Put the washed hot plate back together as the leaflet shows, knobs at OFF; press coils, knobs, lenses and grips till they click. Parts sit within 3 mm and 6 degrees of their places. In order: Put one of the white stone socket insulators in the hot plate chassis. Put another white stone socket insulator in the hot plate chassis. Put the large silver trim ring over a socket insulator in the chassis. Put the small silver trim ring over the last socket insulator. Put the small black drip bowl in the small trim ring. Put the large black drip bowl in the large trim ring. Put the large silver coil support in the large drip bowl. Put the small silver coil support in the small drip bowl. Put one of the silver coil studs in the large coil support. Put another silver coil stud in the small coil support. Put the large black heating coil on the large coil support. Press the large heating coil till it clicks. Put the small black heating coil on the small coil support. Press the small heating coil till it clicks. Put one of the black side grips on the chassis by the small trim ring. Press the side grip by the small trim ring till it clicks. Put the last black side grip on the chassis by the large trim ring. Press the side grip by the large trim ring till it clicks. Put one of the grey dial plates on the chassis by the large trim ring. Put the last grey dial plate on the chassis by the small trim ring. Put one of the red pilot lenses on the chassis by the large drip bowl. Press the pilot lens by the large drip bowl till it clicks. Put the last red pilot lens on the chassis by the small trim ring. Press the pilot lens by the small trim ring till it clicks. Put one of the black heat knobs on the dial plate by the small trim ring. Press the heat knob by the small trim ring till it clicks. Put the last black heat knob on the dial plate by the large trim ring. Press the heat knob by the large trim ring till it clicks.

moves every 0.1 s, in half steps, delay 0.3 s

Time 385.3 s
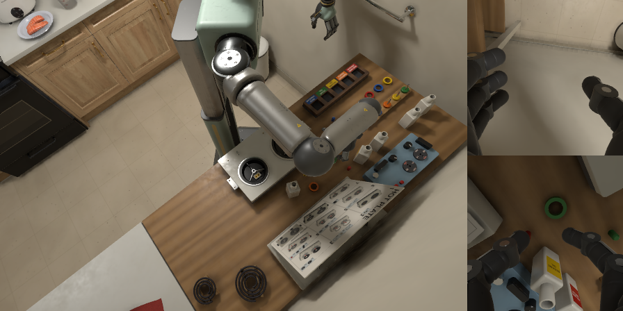C565 R571762360495600501494499600031t500476644i523603628m500524647r477604628e524660315 L569754519500600500434500575073t500546645i523455647m500455647r477455647e532657577

R558496472497574495500
R556496471498572496500
R556496471499572494500
R558496472499574494500
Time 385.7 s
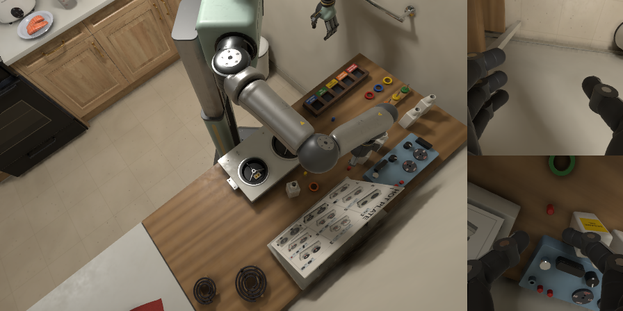C565 R582762355498600500541501591031t500476644i523603628m500524647r477604628e526660317 L569754519500600500434500575073t500546645i523455647m500455647r477455647e532657577

R556496471499572494500
R558498469499574494500e529508528
R555504472502574494500e531510529
R546520477502572494500
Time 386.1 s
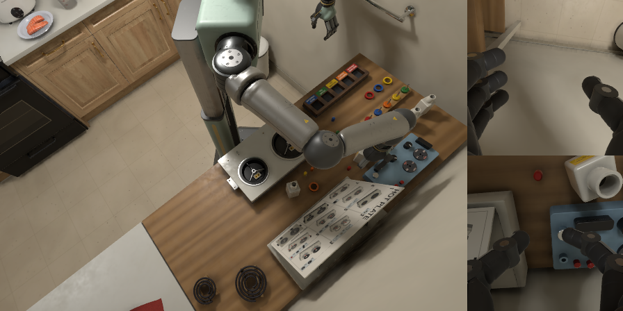C565 R595761348501600500583499556031t500476644i523603628m500524647r477604628e530663320 L569754519500600500434500575073t500546645i523455647m500455647r477455647e532657577

R534542483502570494500
R517562491501548496500
R502566497500522497500
R497544500
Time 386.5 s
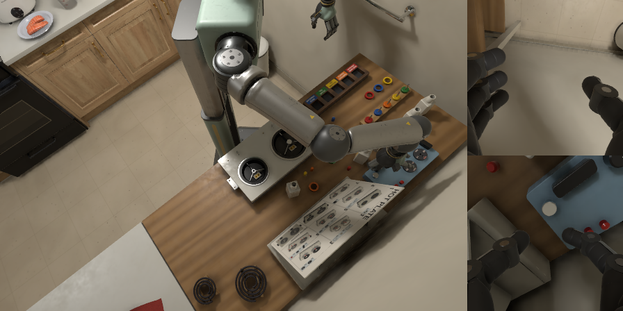C565 R608766342505600500600495497031t500476644i523603628m500524647r477604628e537668327 L569754519500600500434500575073t500546645i523455647m500455647r477455647e532657577

hold
hold
hold
hold
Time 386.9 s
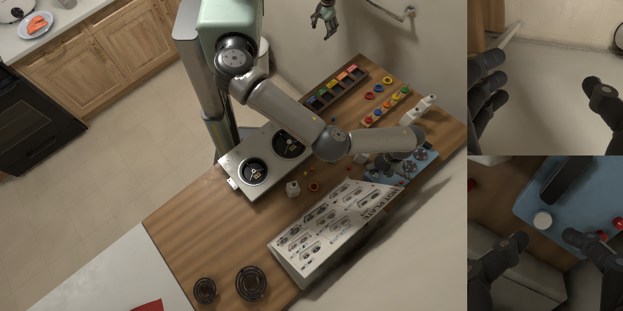C565 R609776342506600499599494488031t500476644i523603628m500524647r477604628e538674330 L569754519500600500434500575073t500546645i523455647m500455647r477455647e532657577

hold
R497514500
R499530502502502501500
R498534503
R499524502501500498500
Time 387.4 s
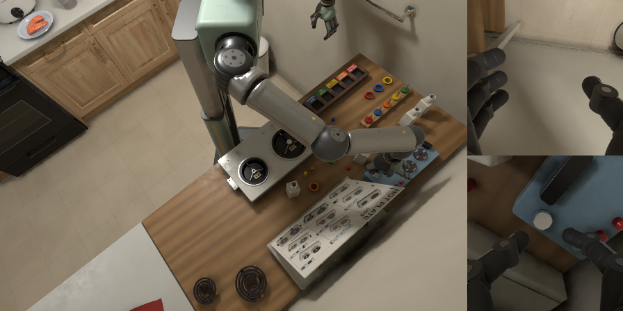C565 R609776342506600499599494488031t500476644i523603628m500524647r477604628e538674330 L569754519500600500434500575073t500546645i523455647m500455647r477455647e532657577

R497520500
R497516500
R497508500
hold
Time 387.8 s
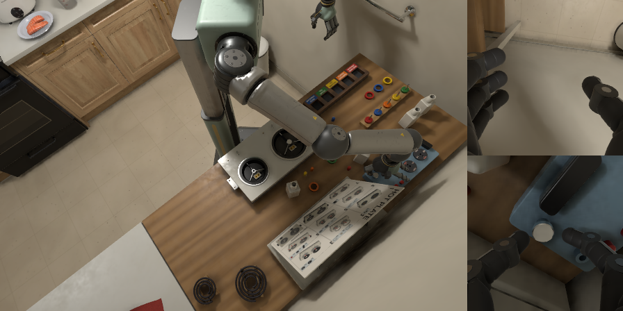C565 R609782343505600500599495487031t500476644i523603628m500524647r477604628e539677332 L569755519500600500434500575073t500546645i523455647m500455647r477455647e532657577

hold
hold
hold
hold
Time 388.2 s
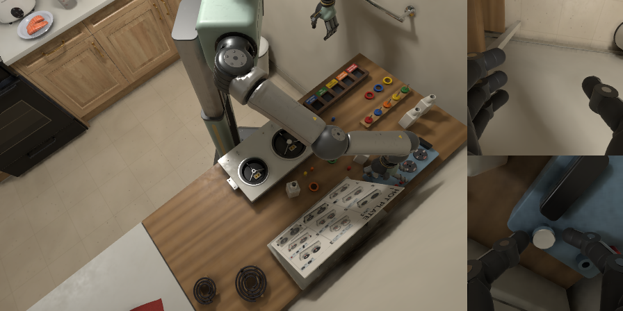C565 R609784343506600500599494487031t500476644i523603628m500524647r477604628e539679333 L569754519500600500434500575073t500546645i523455647m500455647r477455647e532657577

R496498499
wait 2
R497498500
hold
Rt500504501m500497501
hold
Rt500504500m500497500
Rm500496500
Rm500495499
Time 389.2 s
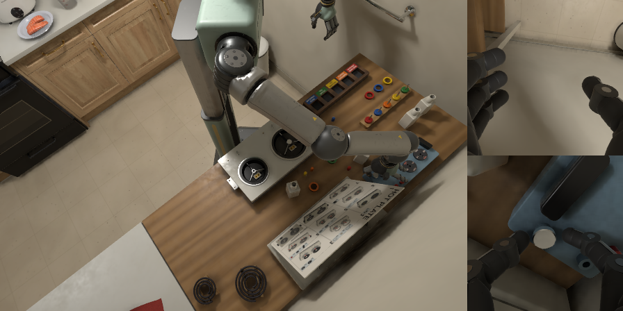C565 R608784343506600500599494487029t500477645i523603628m500523647r477604628e538679332 L569754519500600500434500575073t500546645i523455647m500455647r477455647e532657577

hold
Rt500501500m500497499
Rt500502500m500496499
Rt500503500m500496499
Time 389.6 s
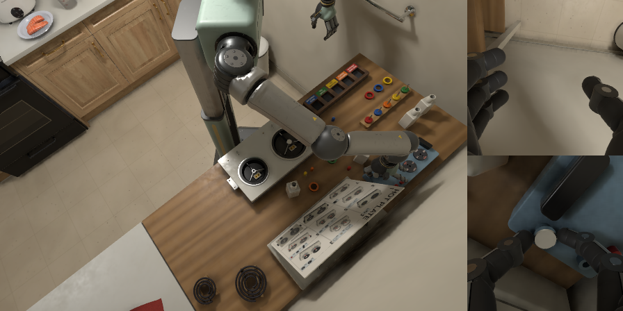C565 R608784343506600500599494487022t500479645i523603628m500519647r477604628e538679332 L569754519500600500434500575073t500546645i523455647m500455647r477455647e532657577

Rt500504500
hold
Rt500504499
R497498500
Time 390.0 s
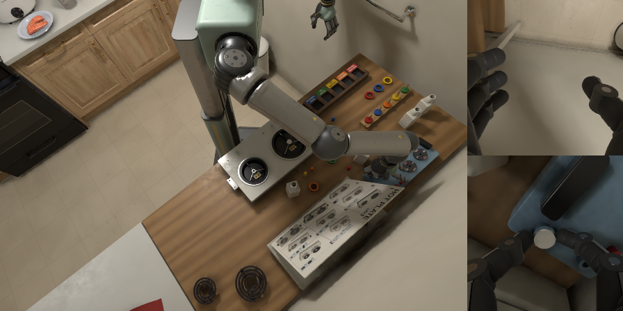C565 R608784343506600500599494487020t500480646i523603628m500518647r477604628e538679332 L569754519500600500434500575073t500546645i523455647m500455647r477455647e532657577

R497494500
R497476500
R497450500500498500500
R496416499500494500500e498452480
R489394504500488500500e493438474
R466398527499474502500
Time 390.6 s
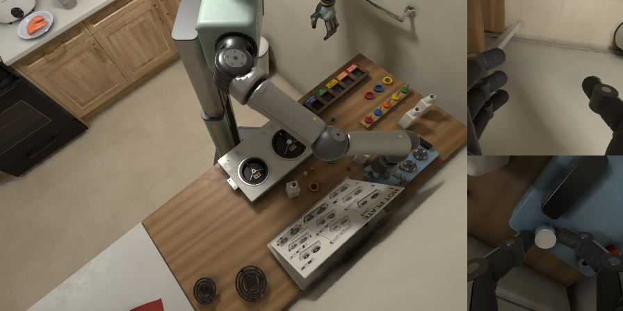C565 R608782343506600500599494487020t500481645i523603628m500518647r477604628e538678332 L569755519500600500434500575073t500546645i523455647m500455647r477455647e532657577

R442424551500460503500
R423458569500456503500
R411484578500454503500
R408498581500454503500e487484487
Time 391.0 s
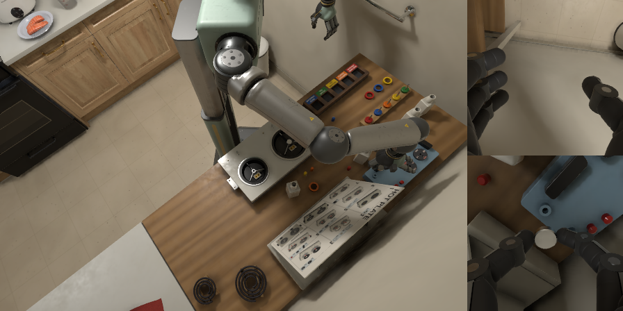C565 R604761347506600500600494502020t500481645i523603628m500518647r477604628e533665323 L569754519500600500434500575073t500546645i523455647m500455647r477455647e532657577

R410498582502454501500e495478493
R409496583502454501500
R407498582502454501500
R406496584502452501500
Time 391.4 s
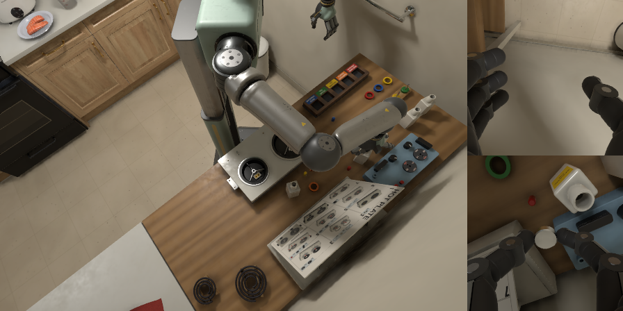C565 R585757363504600502593495536020t500481645i523603628m500518647r477604628e528661318 L569754519500600500434500575073t500546645i523455647m500455647r477455647e532657577

R411496580503454502500e522482517
R410496582503454502500e533478529
R414500577502456501500
R431518558502464501500
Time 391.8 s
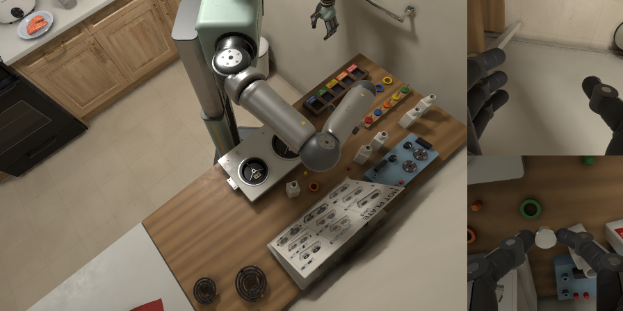C565 R566757381503600504575495566020t500481645i523603628m500518647r477604628e530660320 L569754519500600500434500575073t500546645i523455647m500455647r477455647e532657577

R458530533503476500500
R480524515
R492510504500496500500
R498500499500500500500
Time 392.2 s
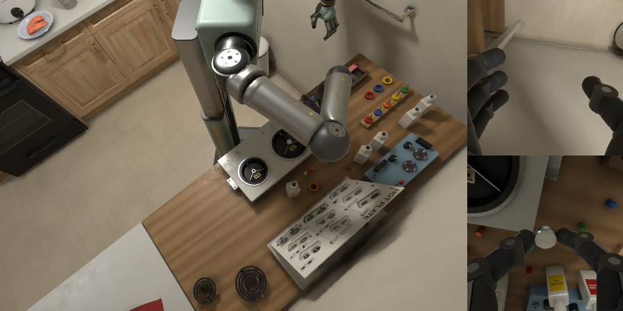C565 R550759396501600505553495585020t500481645i523603628m500518647r477604628e536662325 L569755519500600499434500575073t500546645i523455647m500455647r477455647e532657577

hold
hold
hold
B497498496
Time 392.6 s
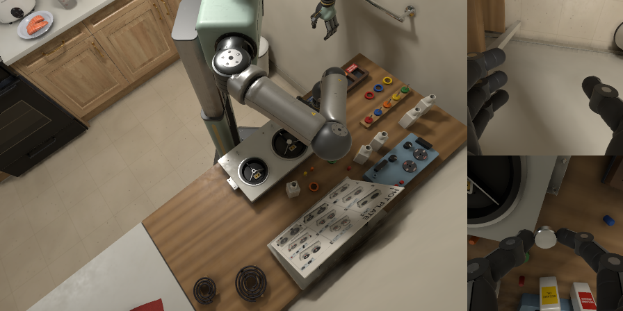C565 R549762397501600506550494586020t500481645i523603628m500518647r477604628e536663326 L569754519500600500434500575073t500546645i523455647m500455647r477455647e532657577

B489492484
R495498496 B477483468
B466475452
B458469440
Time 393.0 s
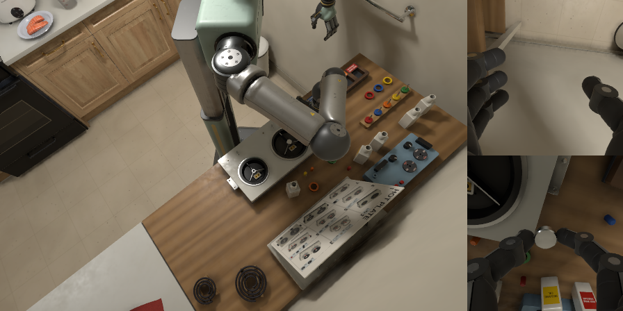C565 R548762396501600506551495586020t500481645i523603628m500518647r477604628e535663325 L569755518500600499434500575073t500546645i523455647m500455647r477455647e532657576

B453467434
B451466433
B453468435
B461473444
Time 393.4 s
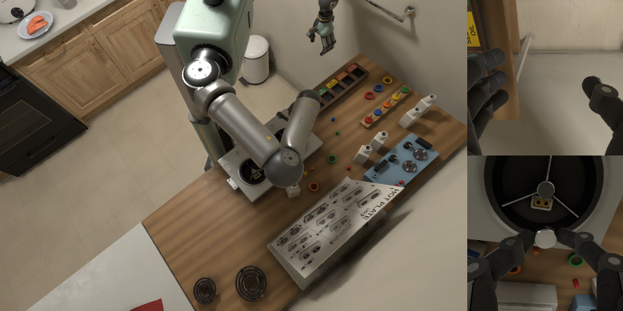C565 R517762371503600506565494575020t500481645i523603628m500518647r477604628e491663303 L559754487500600500449500586073t500546645i523455647m500455647r477455647e534657551

B470479456
B481486472
hold
hold
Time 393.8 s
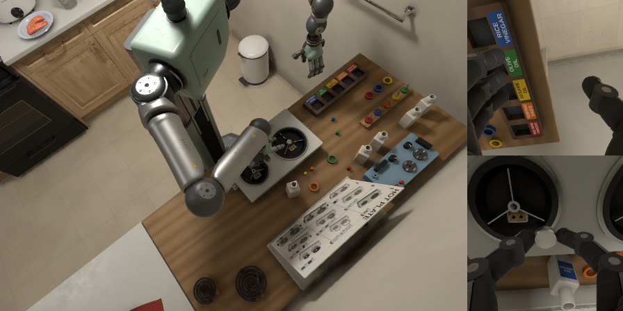C565 R484761353504600505577494563020t500481645i523603628m500518647r477604628e448663291 L545754460500600500464500593073t500546645i523455647m500455647r477455647e532657528

hold
hold
hold
hold
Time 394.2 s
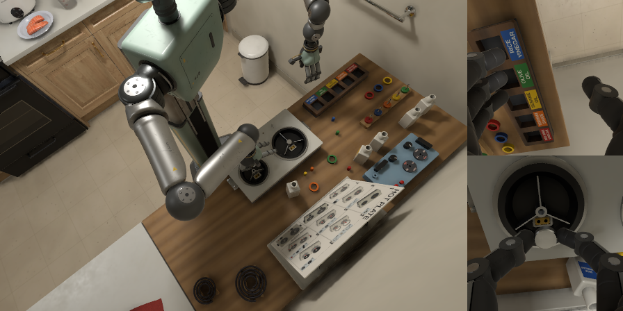C565 R482762352504600505578494562020t500481645i523603628m500518647r477604628e443663290 L545755458500600500466500594073t500546645i523455647m500455647r477455647e532657525

hold
hold
hold
hold
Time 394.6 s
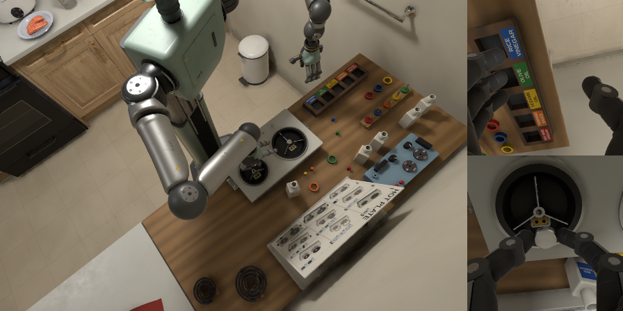C565 R481761352504600505578494562020t500481645i523603628m500518647r477604628e443663290 L545754458500600500466500594073t500546645i523455647m500455647r477455647e531657525

R497528500
R494556498
R492560497
R495548496
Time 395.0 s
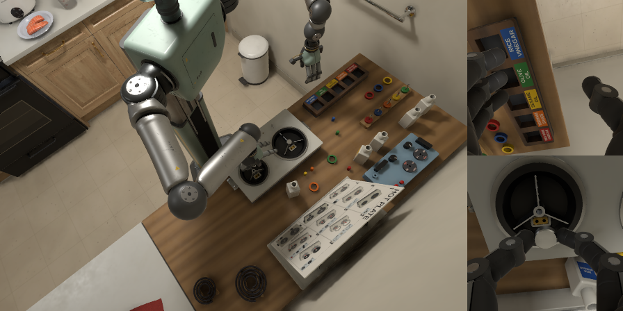C565 R482764352503600505578494562020t500481645i523603628m500518647r477604628e443665290 L545755458499600500466500594073t500546645i523455647m500455647r477455647e532657525

R497528498
hold
hold
hold
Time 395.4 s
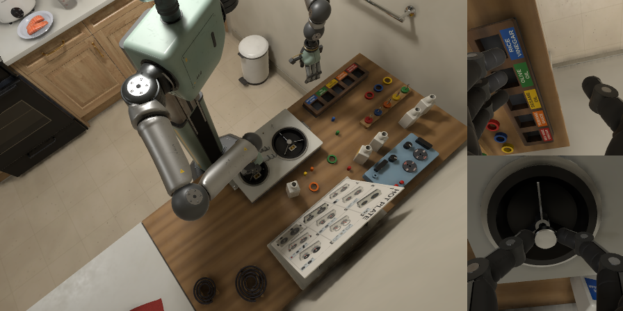C565 R481774351503600505578494562020t500481645i523603628m500518647r477604628e443672291 L545754458500600500466500594073t500546645i523455647m500455647r477455647e532657525

R496502499
R494504498497500500500
hold
hold
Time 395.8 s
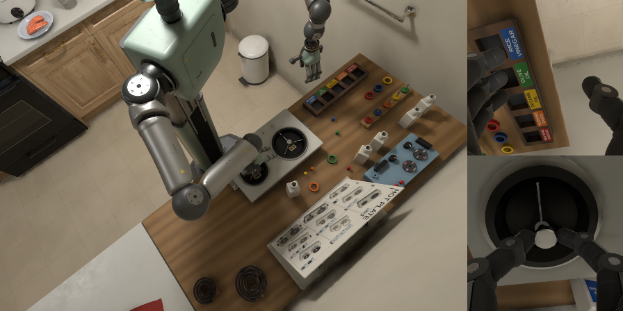C565 R481775352503600505578494562020t500481645i523603628m500518647r477604628e443672291 L545754458500600500466500594073t500546645i523455647m500455647r477455647e532657525

hold
R498506499
R498512499502498501500
R497516500
R497516500
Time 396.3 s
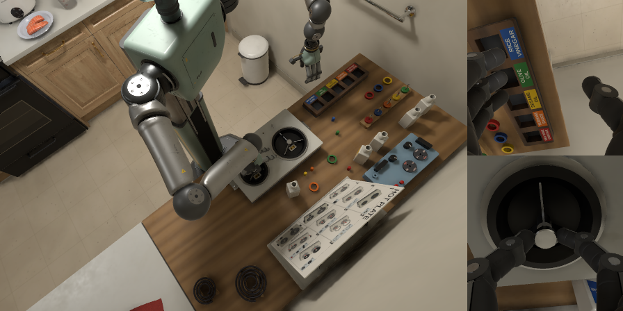C565 R481775351503600504578495562020t500481645i523603628m500518647r477604628e444672292 L545755458500600500466500594073t500546645i523455647m500455647r477455647e532657525

R497510500
R497502500
hold
hold
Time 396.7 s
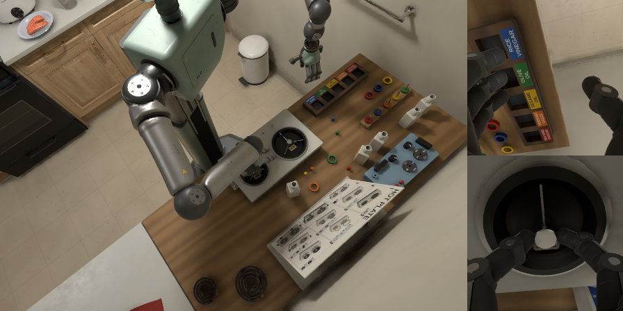C565 R481779351502600504578496562020t500481645i523603628m500518647r477604628e444674292 L545754458500600500466500594073t500546645i523455647m500455647r477455647e532657525

hold
Rt500495500m500503500
Rt500496499m500502499
Rm500502500
Rt500495500m500503500
Rt500497500m500504500
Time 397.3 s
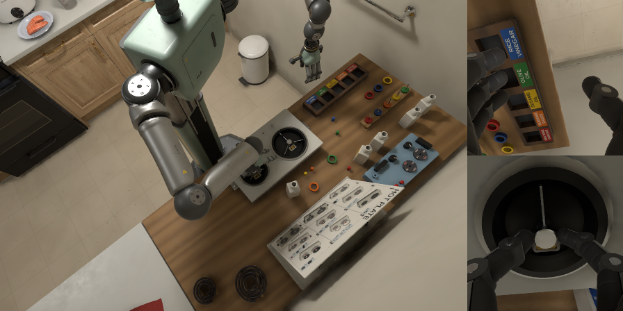C565 R481779351502600504578495563023t500479645i523603628m500519647r477604628e444674292 L545754458500600500466500594073t500546645i523455647m500455647r477455647e532657525

hold
hold
Rt500501500
Rm500501500
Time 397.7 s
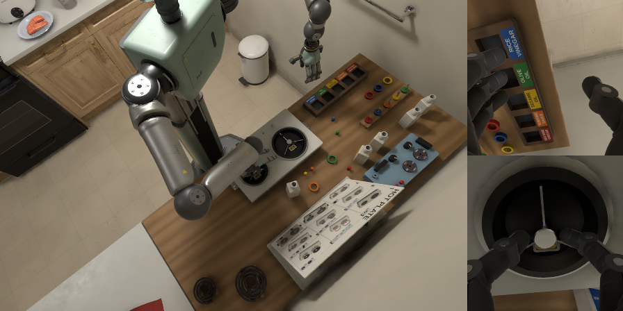C565 R481779351502600504578495563030t500475645i523603628m500523647r477604628e444674292 L545754458500600500466500594073t500546645i523455647m500455647r477455647e532657525

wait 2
R498480499
R498464499e504474498
R497472500
hold
R497498500
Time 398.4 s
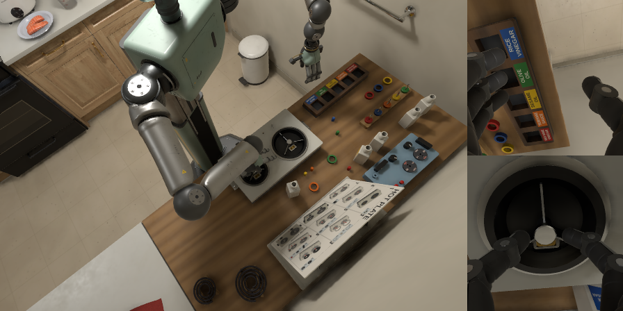C565 R481775351502600504578495562031t500476645i523603628m500524647r477604628e444672292 L545754458500600500466500594073t500546645i523455647m500455647r477455647e532657525

hold
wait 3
R497500498
hold
R497500500
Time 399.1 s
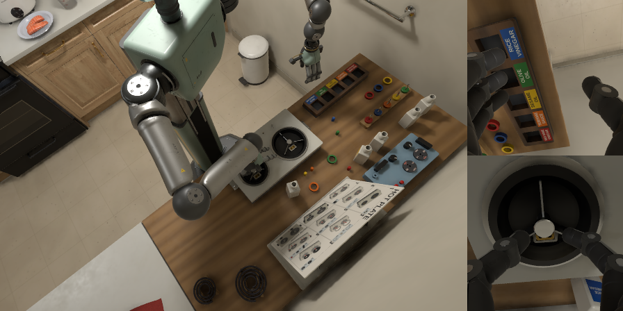C565 R481774351502600504578495562031t500476645i523603628m500524647r477604628e444671291 L545754458500600500466500594073t500546645i523455647m500455647r477455647e532657525

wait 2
Rt500495501m500504501
Rt500475503m500524503
Rt500445496m500550498r500499500
Rt500435484i500499500m500559488
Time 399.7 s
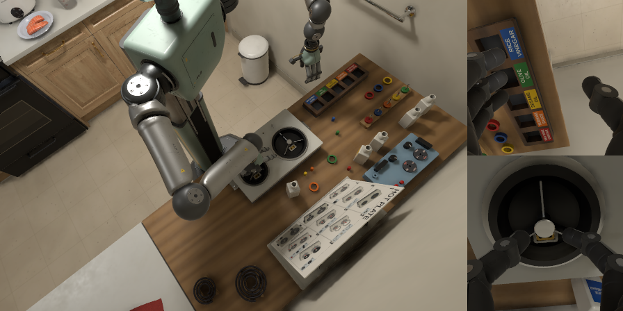C565 R481774351502600504578495562031t500476645i523603628m500524647r477604628e444671291 L545754458500600500466500594073t500546645i523455647m500455647r477455647e532657525

Rt500444477m500548483r500499500
Rm500533482
Rt500482487m500518488
Rt500490493
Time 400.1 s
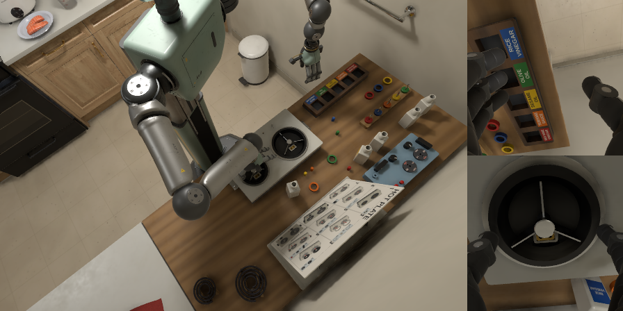C565 R481774351502600504578495563126t500423641i523602629m500578643r477602629e444671291 L545754458500600500466500594073t500546645i523455647m500455647r477455647e532657525

Rt500492494
Rt500493494
Rt500497496
R492490481500504500500t500503503i500496503m500496503r500496503
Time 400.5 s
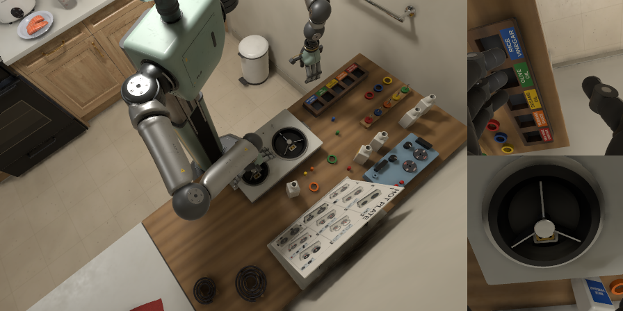C565 R481774351502600504578495563126t500402630i523601629m500601629r477602629e444671291 L545754458500600500466500594073t500546645i523455647m500455647r477455647e532657525

R481474450500508500500t500508507i500492505m500492505r500492505
R471474421500512500500t500511509i500489507m500489507r500489507
R465492399500516500500t500512510i500488508m500488508r500488508
R461506391500516500500t500512509i500489507m500489507r500489507e405482476
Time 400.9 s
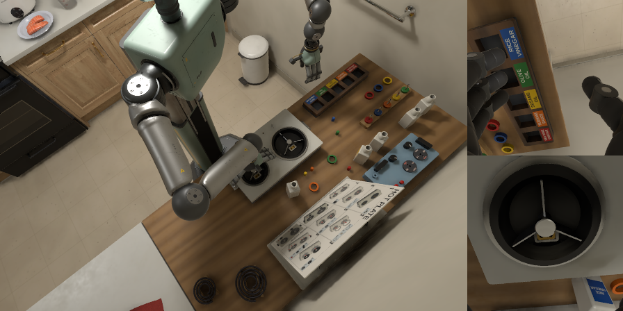C565 R480773348502600504579496561126t500400627i523599631m500599631r477600630e439669289 L545755458499600500466500594073t500546645i523455647m500455647r477455647e532657525

R461510388499516502500t500506505m500493505e408484481
R465510389499516502500t500505504i500494504m500494504r500494504e413490488
R466510384497516500500t500503502i500499501m500499501r500499501e421492494
R474510388497516500500t500508504i500496502m500496502r500496502
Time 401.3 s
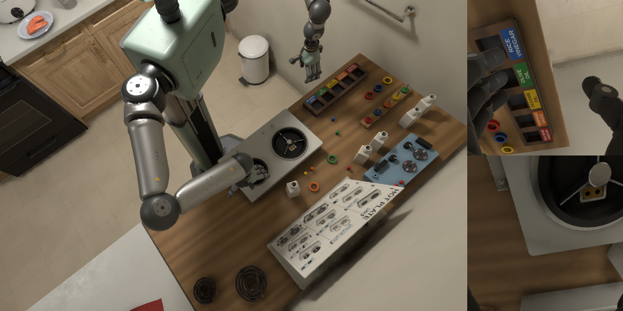C565 R473771326503600504585496552126t500412638i523586639m500586640r477586639e417665283 L545754458500600500466500594073t500546645i523455647m500455647r477455647e531657525

R479510387499516502500t500502501i500499501m500499501r500498501
R486508385500516500500i500499501
R496506382498516499500
R508506384497516500500
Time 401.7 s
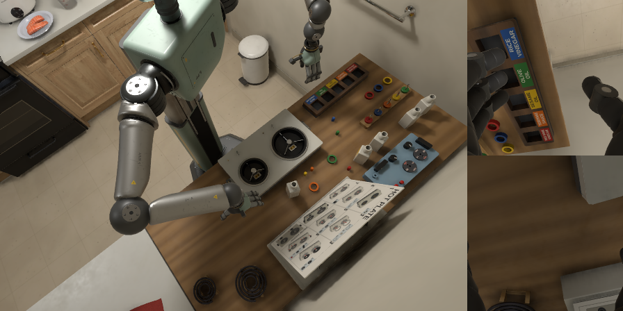C565 R467774302502600503591497541126t500418641i523582642m500582642r477582642e403664282 L545754458500600500466500594073t500546645i523455647m500455647r477455647e532657525

R516506386497516500500
R522504385497516500500e550502498
R527502389497516500500e563502501
R529502385497516500500
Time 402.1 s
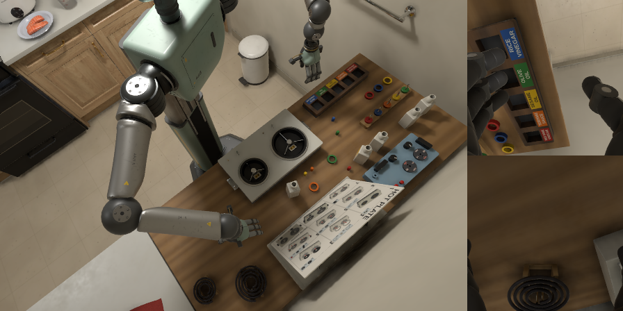C565 R466775279502600502595497531126t500417641i523582642m500582643r477581642e402664282 L545754458500600500466500594073t500546645i523455647m500455647r477455647e532657525

R528504387497516500500
R523512406497514500500
R515528436497510500500
R507530465497506500500
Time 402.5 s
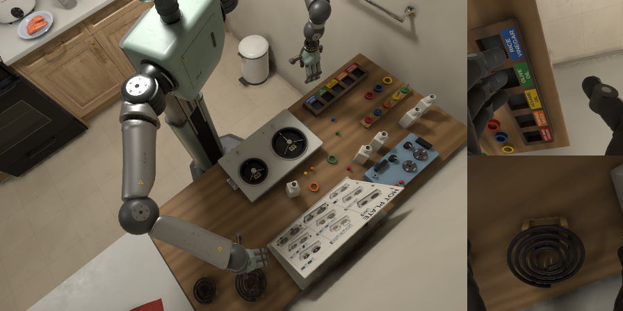C565 R473777251502600502598498518126t500417641i523582642m500582643r477581642e419666283 L545754458500600500466500594073t500546645i523455647m500455647r477455647e532657525

R501514488
hold
hold
hold
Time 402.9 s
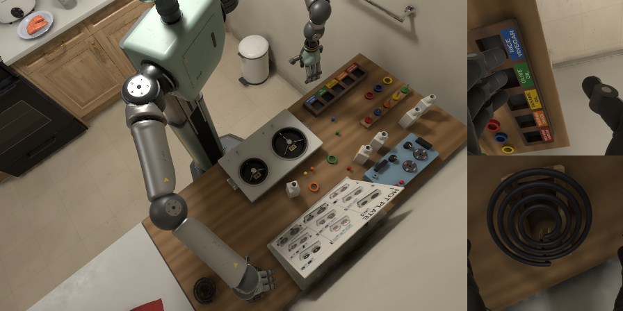C565 R476782239502600501599498512126t500417641i523582642m500582643r477581642e430672286 L545754458500600500466500594073t500546645i523455647m500455647r477455647e531657525

hold
hold
hold
R499498504
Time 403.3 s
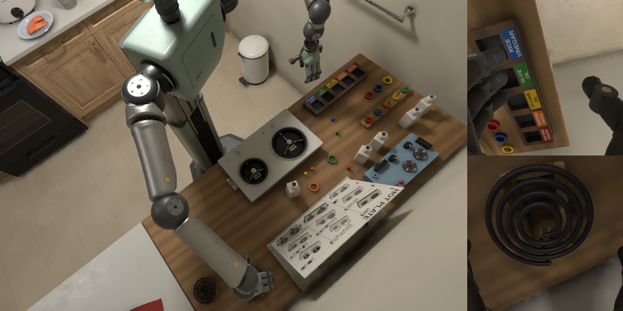C565 R476782239502600500599498512126t500417641i523582642m500582643r477581642e429672286 L545754458500600500466500594073t500546645i523455647m500455647r477455647e531657525

hold
hold
hold
R496512502500490500500
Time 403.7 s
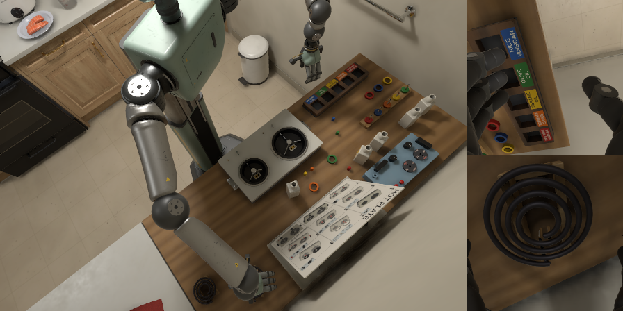C565 R477782239502600500599498512126t500417641i523582642m500582643r477581642e429672286 L545754458500600500466500594073t500546645i523455647m500455647r477455647e531657525

R492526501500482500500
R492528501498486499500
R496524502
R498520503
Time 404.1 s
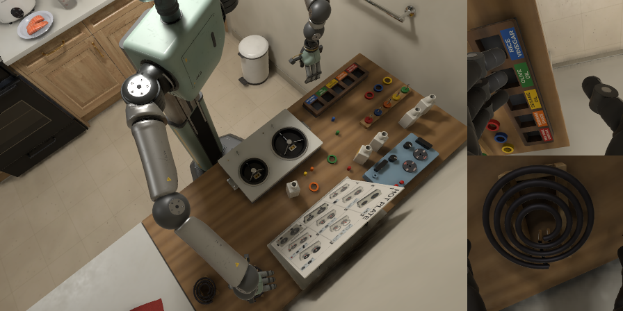C565 R476784239502600500599498517126t500417641i523582642m500582643r477581642e430673287 L545754458500600500466500594073t500546645i523455647m500455647r477455647e531657525

R498518503
R498510503
R499500502500500500500
hold
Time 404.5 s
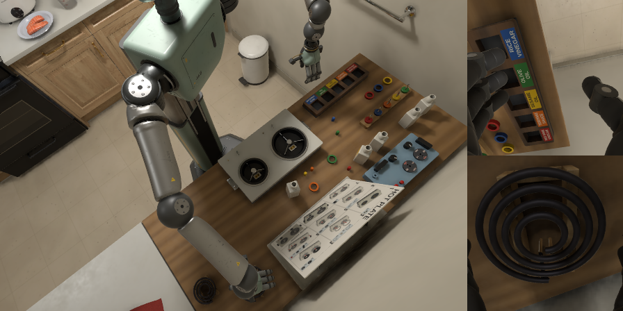C565 R476790239502600500598498521126t500417641i523582642m500582643r477581642e431677288 L545754458500600500466500594073t500546645i523455647m500455647r477455647e531657525

hold
R498498503
hold
hold
R496498502
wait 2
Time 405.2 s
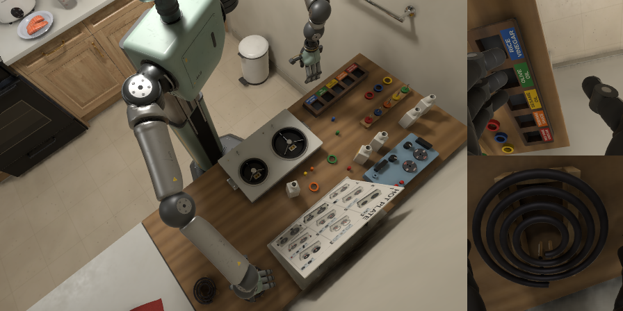C565 R476791239502600500598498521126t500417641i523582642m500582643r477581642e432678288 L545754458500600500466500594073t500546645i523455647m500455647r477455647e531657525

R498496503
hold
Rt500504502i500495502m500494503r500498501
Rt500506503i500493503m500492504r500496502
Rr500496502
